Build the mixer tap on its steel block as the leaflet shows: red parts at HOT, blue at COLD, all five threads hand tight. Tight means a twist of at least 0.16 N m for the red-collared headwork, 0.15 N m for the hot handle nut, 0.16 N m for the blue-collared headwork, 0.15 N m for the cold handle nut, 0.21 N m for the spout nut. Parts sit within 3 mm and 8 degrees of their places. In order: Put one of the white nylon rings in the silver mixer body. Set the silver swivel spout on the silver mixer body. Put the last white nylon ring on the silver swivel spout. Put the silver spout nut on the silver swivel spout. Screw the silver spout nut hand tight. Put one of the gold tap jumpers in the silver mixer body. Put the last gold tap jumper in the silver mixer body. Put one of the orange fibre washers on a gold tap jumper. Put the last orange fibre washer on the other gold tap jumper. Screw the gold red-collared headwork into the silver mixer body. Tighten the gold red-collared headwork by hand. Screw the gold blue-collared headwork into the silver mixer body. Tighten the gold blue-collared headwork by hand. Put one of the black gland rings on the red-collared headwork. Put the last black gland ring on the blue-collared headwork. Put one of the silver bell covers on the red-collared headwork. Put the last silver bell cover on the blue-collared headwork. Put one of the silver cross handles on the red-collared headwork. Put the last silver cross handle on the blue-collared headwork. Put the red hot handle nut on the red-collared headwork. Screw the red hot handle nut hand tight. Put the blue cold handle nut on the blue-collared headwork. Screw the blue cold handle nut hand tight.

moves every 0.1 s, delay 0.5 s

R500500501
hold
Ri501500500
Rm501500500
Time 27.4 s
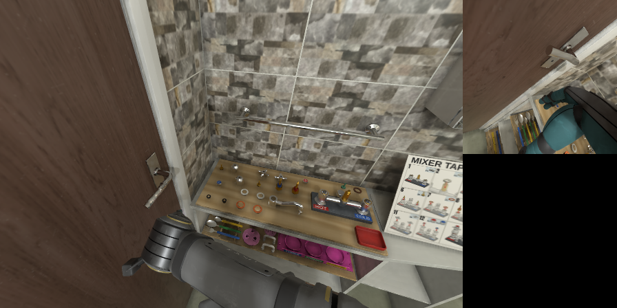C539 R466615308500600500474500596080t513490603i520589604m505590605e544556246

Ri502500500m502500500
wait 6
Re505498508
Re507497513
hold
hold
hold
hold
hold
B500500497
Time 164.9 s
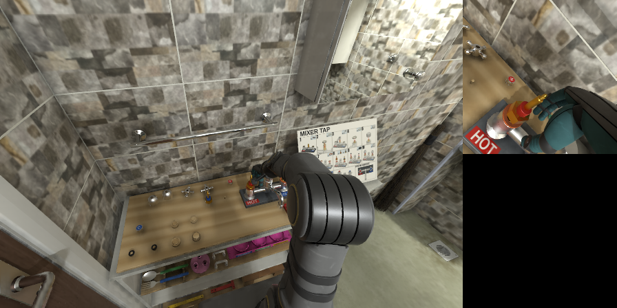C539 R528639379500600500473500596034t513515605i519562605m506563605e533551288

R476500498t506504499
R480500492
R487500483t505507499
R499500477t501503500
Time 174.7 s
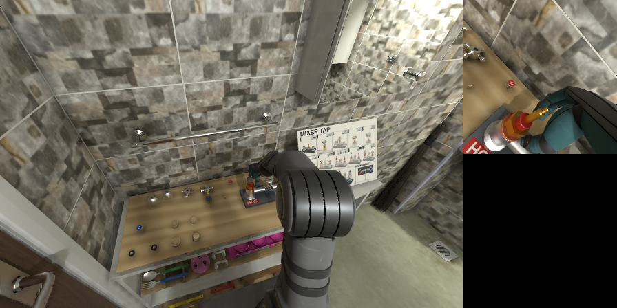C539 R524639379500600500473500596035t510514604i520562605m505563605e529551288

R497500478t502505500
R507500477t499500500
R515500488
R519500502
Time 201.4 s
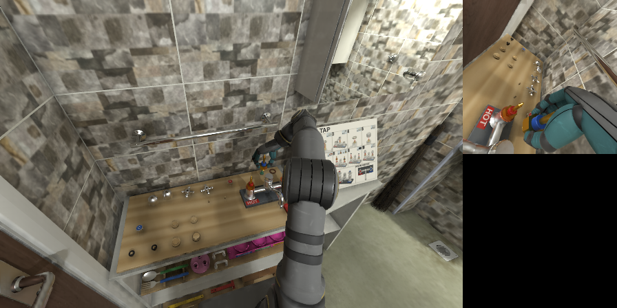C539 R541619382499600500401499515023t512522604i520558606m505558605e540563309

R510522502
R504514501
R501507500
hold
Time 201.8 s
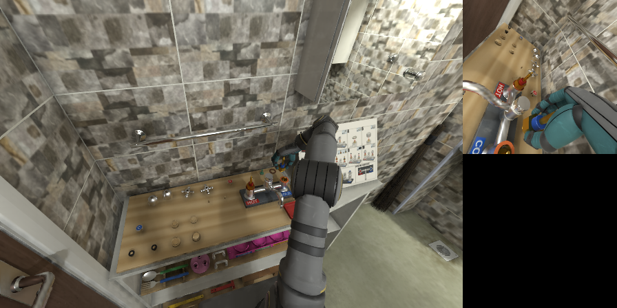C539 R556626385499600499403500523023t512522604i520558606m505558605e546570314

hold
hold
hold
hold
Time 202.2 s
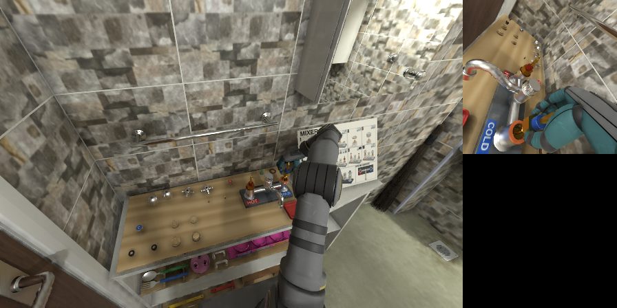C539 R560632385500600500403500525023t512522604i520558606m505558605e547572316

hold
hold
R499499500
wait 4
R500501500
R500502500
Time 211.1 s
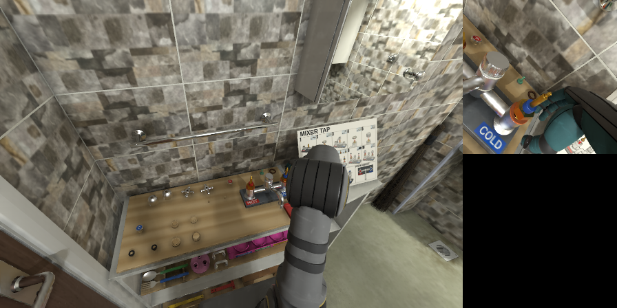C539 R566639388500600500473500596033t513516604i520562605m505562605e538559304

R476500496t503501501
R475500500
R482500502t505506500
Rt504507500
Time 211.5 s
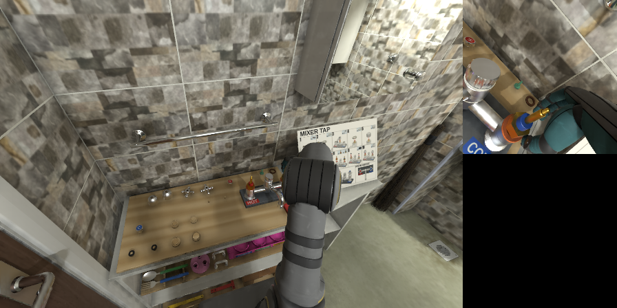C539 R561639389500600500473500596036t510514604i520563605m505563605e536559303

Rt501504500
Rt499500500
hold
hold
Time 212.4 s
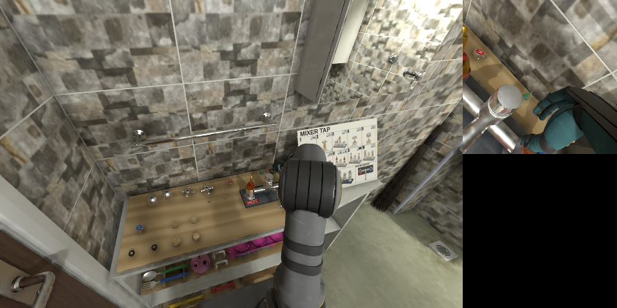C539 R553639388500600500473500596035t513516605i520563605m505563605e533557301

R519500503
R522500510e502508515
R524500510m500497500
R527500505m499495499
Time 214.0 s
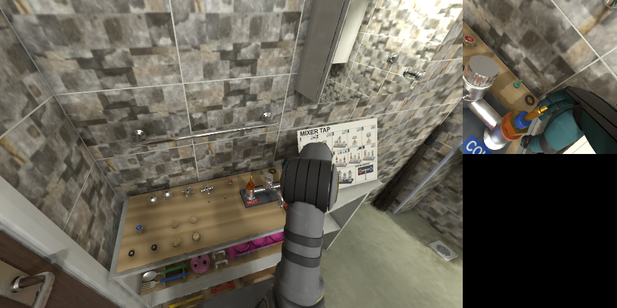C539 R562639390500600500473500596035t512515605i520563605m505563605e536559305

R487500483t504507499
R499500477t501503500
R509500479t499500500
R516500491
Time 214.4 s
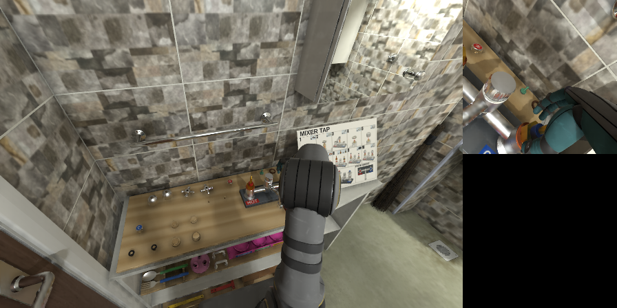C539 R555639388500600500473500596039t511511605i520563605m505563605e533557301

R519500504
R521500510
R525500510
R527500505m499496500
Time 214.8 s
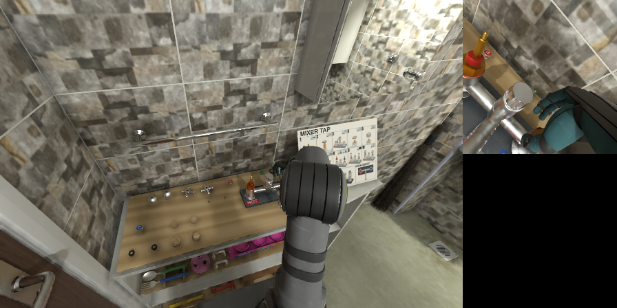C539 R553639382500600500473500596033t514517604i520563605m505563605e533554296

R527500502
R522500508i499496500
R514500516i499493500
R500500522i499493500m500501500
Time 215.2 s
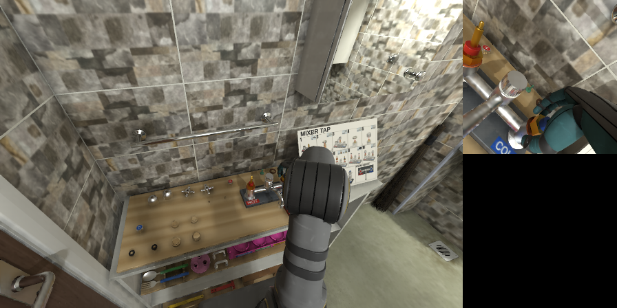C539 R560639384499600500473500596037t513516604i521566605m505566605e535556299

R489500521i500498500
R483500510i500501500
R481500498
R480500491
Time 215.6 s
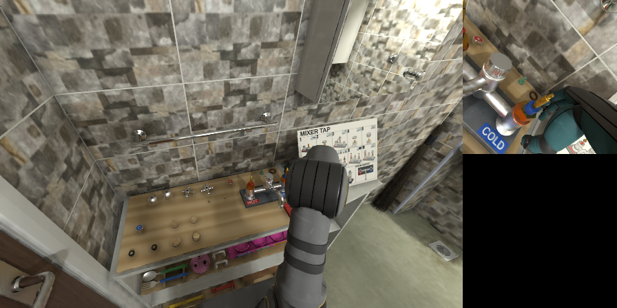C539 R566639386500600500473500596034t513516604i520564605m505562605e537558303

R478500491t500500501
R476500496500500500500
R475500498t505503501
R479500492t506506500
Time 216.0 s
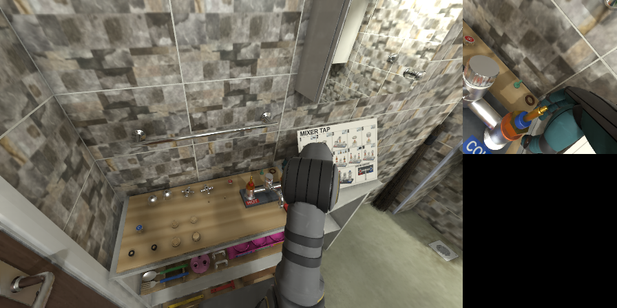C539 R562639390500600500473500596034t512516604i520563605m505563605e536559304

R487500483t504507500
R499500477t501503500
R509500478t499500500
R516500491
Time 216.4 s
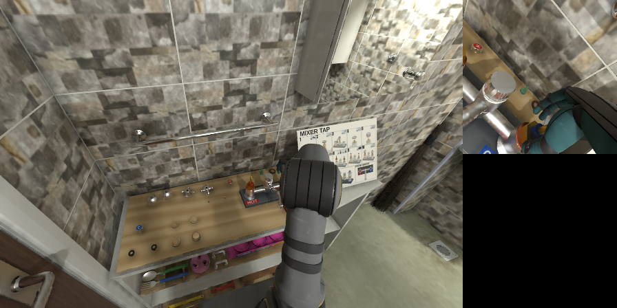C539 R554639388500600500473500596039t512512605i520563605m505563605e533557301

R519500504
R521500511e502508516
R523500510
R519500506m499496499
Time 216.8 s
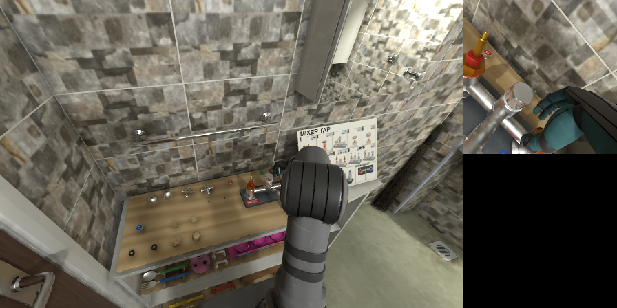C539 R553639382500600500473500596034t514517605i520563605m505563605e533554296

Rm500495499
hold
Ri499495500m500499500
Ri499494499m500501500
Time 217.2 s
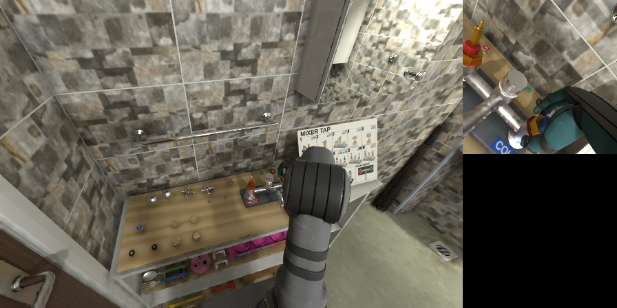C539 R559639383500600500473500596037t513516605i520564605m506567606e535556299

Ri498493499
hold
Ri498492499
hold
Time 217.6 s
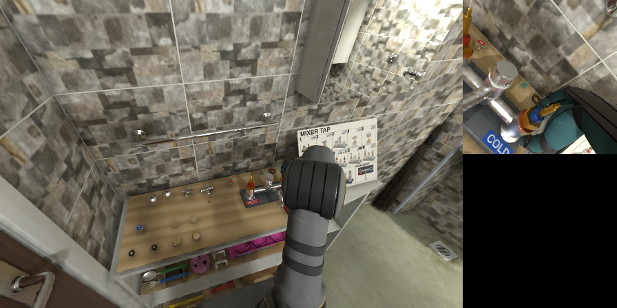C539 R562639384500600500473500596036t513516605i521567606m505562605e535557300

Ri499491499
R508500498
R516500498i499490499
R518500504
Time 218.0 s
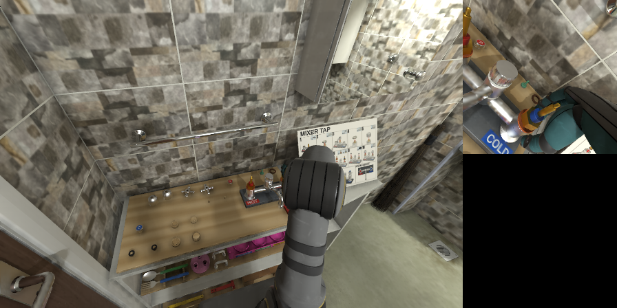C539 R562639384500600500473500596036t513516605i520567605m505563605e535557300

R514500514i499489498
R502500521i500491498
R491500523i500499500
R484500512i501506501
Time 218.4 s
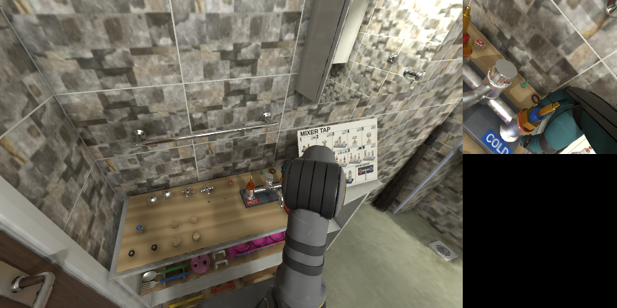C539 R564639384500600500474500596036t513516605i520566606m505563605e536557301

R481500499i501507501
R480500492i501505501
R479500491
R476500495
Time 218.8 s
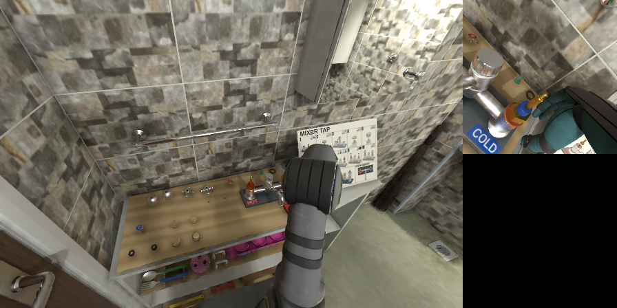C539 R565639390500600500473500596031t513516605i519556604m505563605e536560305

R475500498t505503500
R478500494t506505499
R485500485t505507499
R496500478t501504499
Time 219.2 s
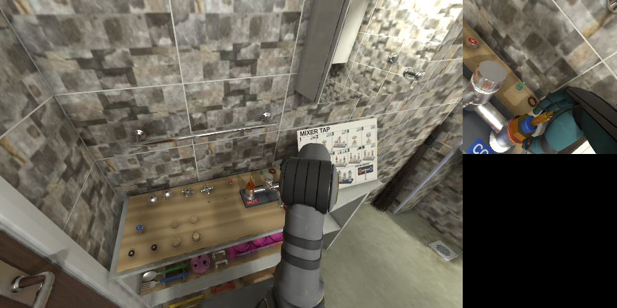C539 R560639388500600500474500596037t509513605i520563605m505563605e534558303

R507500477t499500500
R515500488
R519500501
R521500509
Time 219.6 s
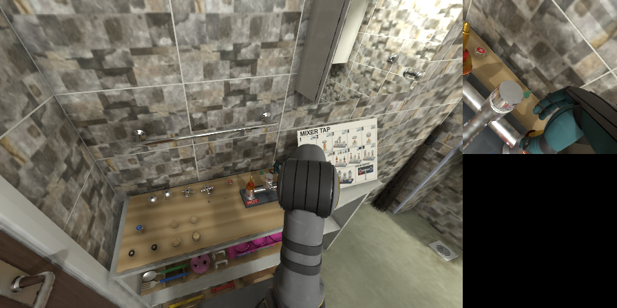C539 R552639385500600500474500596034t515516604i520563605m505563605e532556299

R524500510
R527500506t499500500m499496500
R527500502m499495499
R523501507m499496499
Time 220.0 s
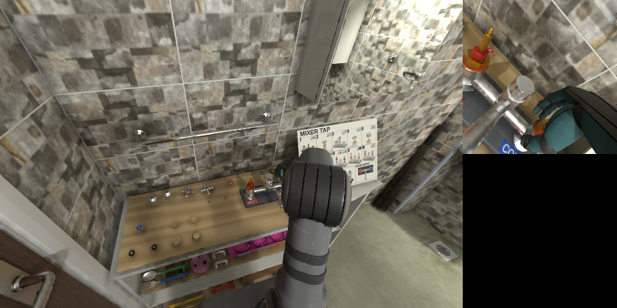C539 R555639381500600500473500596035t513516604i520563605m506565605e534555296

R516501515i498493499m500499500
R503500522i498493499m500501500
R490500523i499498499
R483500512i500501500
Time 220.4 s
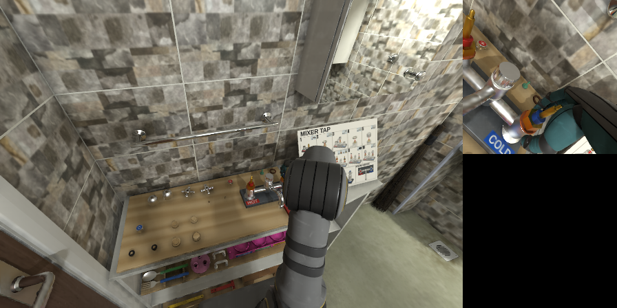C539 R564639384500600500473500596037t513516604i521569606m505563605e536557300

R481500499
R481499492
R479499491
R477500495
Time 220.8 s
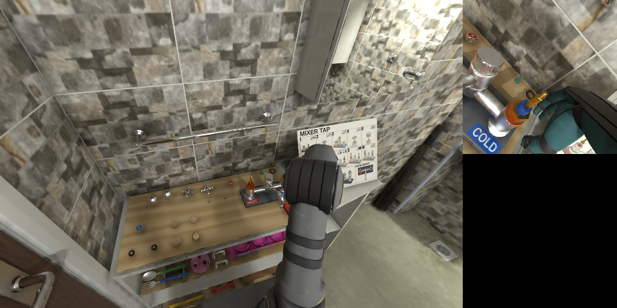C539 R565639390500600500473500596034t513516604i519561605m505563605e537560305

R475500498t505502500
R478500494t506505500
R484500485t505507500
R496500478t502504500
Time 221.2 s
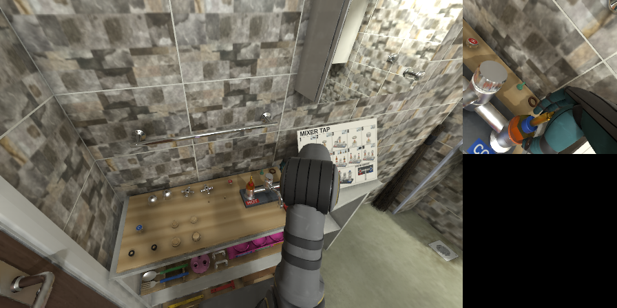C539 R560639388500600500474500596037t509513604i520563605m505563605e535558303

R507500477t499501500
R515500488t498499500
R519500501e501504508
R521500509
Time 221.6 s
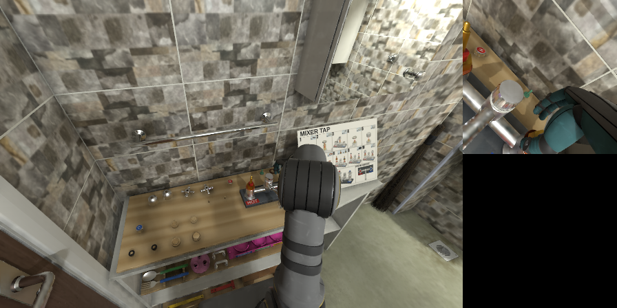C539 R553639386500600500474500596035t514515604i520563605m505563605e533556299

R524500511
R527500506m499496500
R528500502m499495500
R523501506i499496500
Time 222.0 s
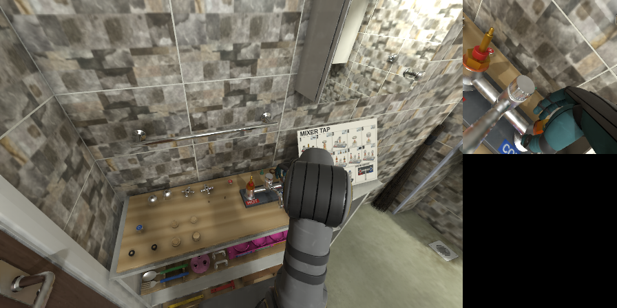C539 R555639381500600500473500596035t513516604i520563605m506565605e534555296

R515501515i499493500m500499500
R502500522i499493500m500501500
R490500523i500498500
R484500512
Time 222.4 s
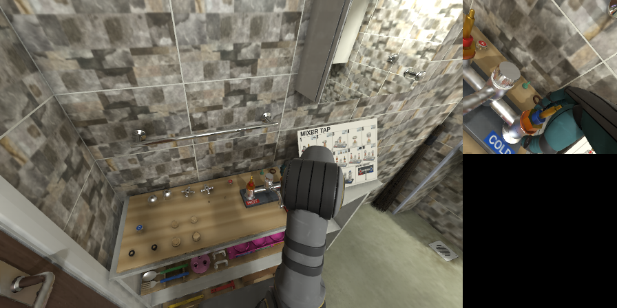C539 R563639384500600500473500596038t513516604i521569605m505563605e535557301

R482500500i500501500
R486500493i500501500
hold
Rt502501500
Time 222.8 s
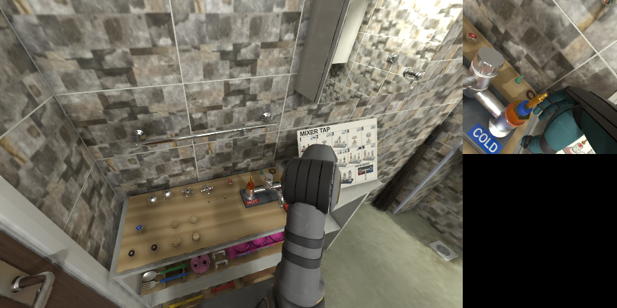C539 R565640389500600500473500596034t513516604i520562605m505563605e536560306

hold
Rt504502500
hold
Rt505502501
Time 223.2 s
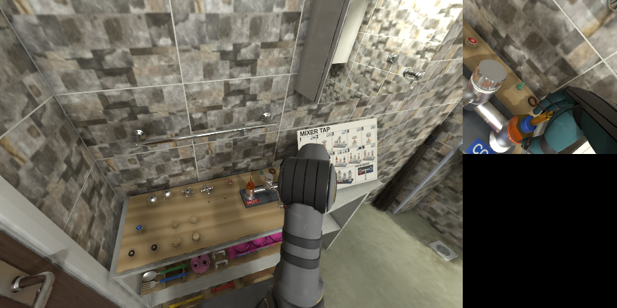C539 R561640389500600500473500596036t510514604i520563605m505563605e534559304

R498499500
R492499498t506503500
R485500497
R479500498
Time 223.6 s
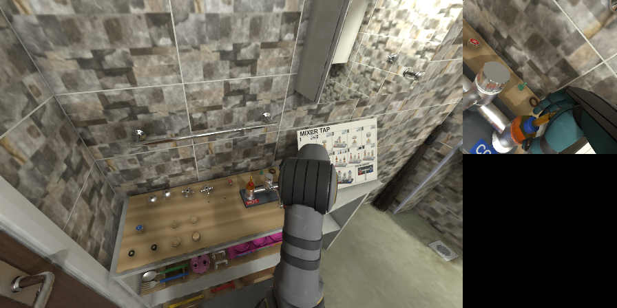C539 R561640389500600500473500596036t510514604i520563605m505563605e534559304

R476500499t506506500
R480500492t504507499
R487500483t502507499
R499500477t498500500
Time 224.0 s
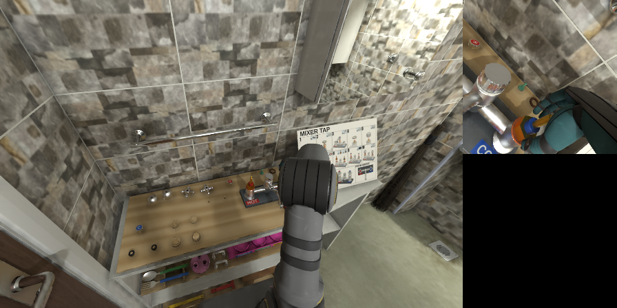C539 R559640388500600500473500596038t511512605i520563605m505563605e534558303

R509500478t496498500
R516500491
R520500504t498498500
R522500510
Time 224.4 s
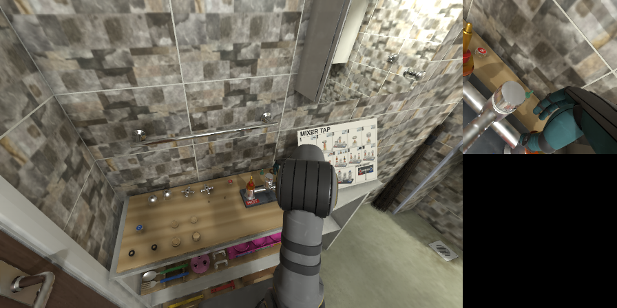C539 R552640384500600500474500596032t517518604i520563605m505563605e532556299

R525500510m500498499
R527500505m499495499
R528500502m499493499
R522500508
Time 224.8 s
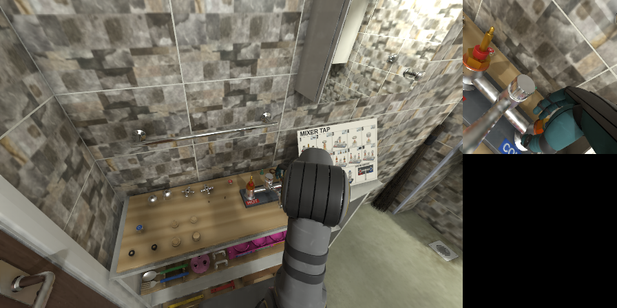C539 R556640381500600500473500596035t513516604i520563605m506565606e533555297

R515500516i498492499m500499500
R500500523m500501500
R489500521i500499500
R483500510
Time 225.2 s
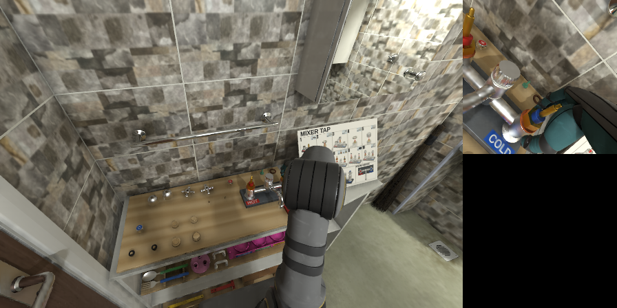C539 R565640384500600500473500596037t513516604i521568606m505562605e536557301

R481499497i500501500
R485499487
R489499483500497500500
R492500487500479500500e503500500
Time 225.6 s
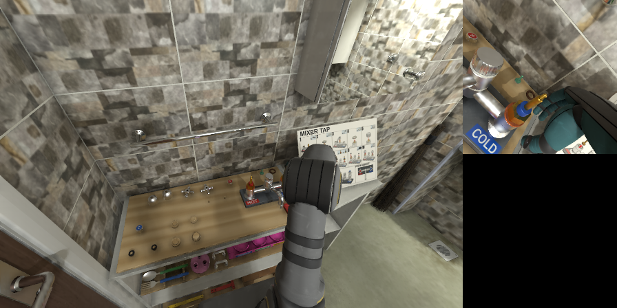C539 R565640390500600500473500596034t513515604i520562605m505563605e536560306

R497500493500459500500
R500500498500443500500
R501500500500437500500
R501500500500434501500
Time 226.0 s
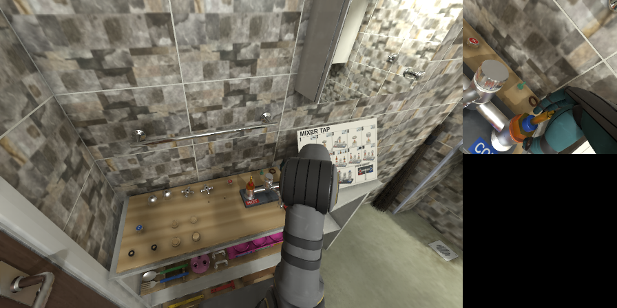C539 R560640387500600500473500596035t512515604i520563605m505563605e535558302

R501500500500437501500
R502501499499455501500
hold
R501500499500491500500
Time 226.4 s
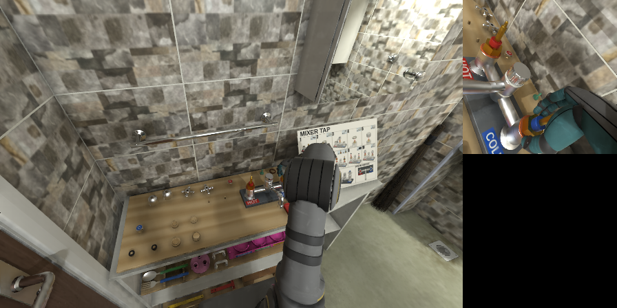C539 R559640386501600500421501562035t513515604i520563605m505563605e540563309

hold
hold
hold
Rt500505500i500496500m500495500
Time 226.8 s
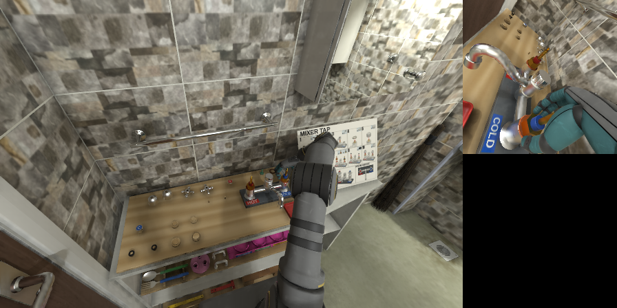C539 R560640385500600500402500518035t513515604i520563605m505563605e547575318

hold
Rt500505500i500496500m500495500
Rt500504500i500496500m500501500
R500500500t500504500i500496500
Rt500499500i500496500
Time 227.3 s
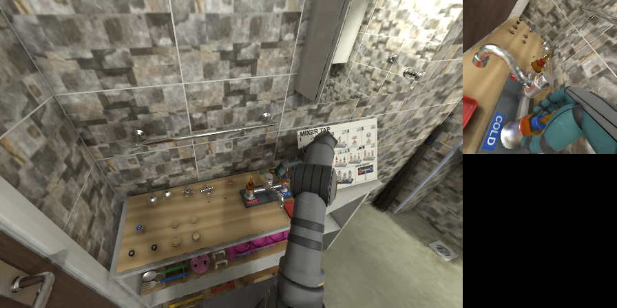C539 R560640385500600500401500517033t513516604i520562605m505562605e547575318

Rt501508498m500493498
Rt502517495i499493498m500490497
R500500500500502500500t501513497i499496499m500493499
R500500500500504500500t501514496i499494498m500494498
R500499500500510500500t502516495i499493498m500493498
R500500500500517500500t502518495i499492498m500491497
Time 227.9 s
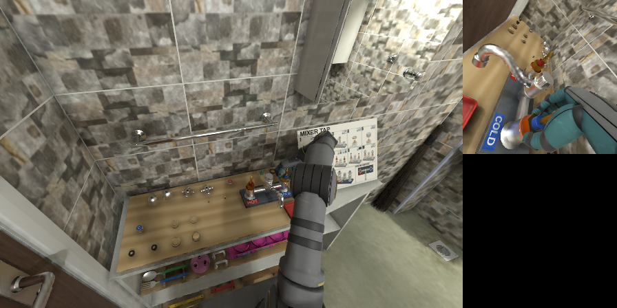C539 R559640385500600500401500517024t513521604i520557605m505559605e547575318

R500499500500521500500t503519494i499491497m500490497
R500499500500520500500t504520493i498490497
R500499500500518500500t506523492i498489497m499489496
R500499500500519500500t507525491i498488497m499488496
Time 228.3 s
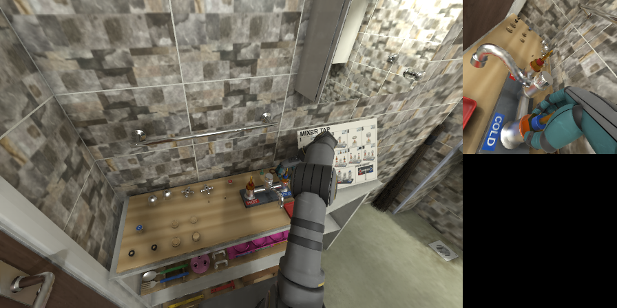C539 R560640385500600500402500521023t512522604i520557605m505558605e547574318

R500499501500518500500i498488496m499487495
R500499501500515500500t509525491
R500499501500511500500i497488496
R500499501500509500500
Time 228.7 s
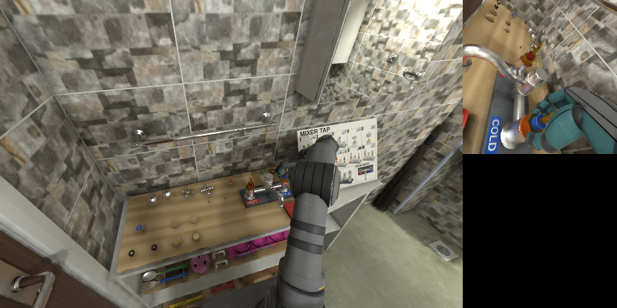C539 R560640385500600500409500542022t509523604i520556605m506558605e545569314

R500499500500508500500e493496497
R499499499500508500500
R499499499500510500500
R499499500500515500500
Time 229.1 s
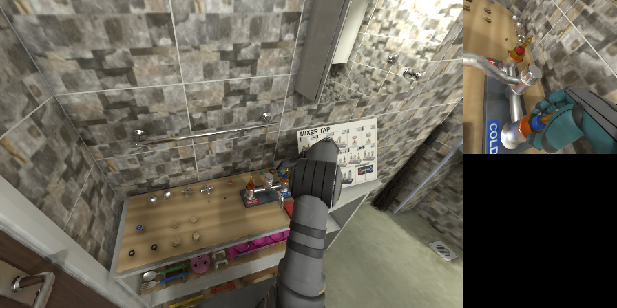C539 R560640386500600500418500557021t511523604i521556605m505557605e543566312

R500499500500519500500
R500499500500522500500
R500499500500520500500t510526490i498487496m500489496
R500499501500516500500
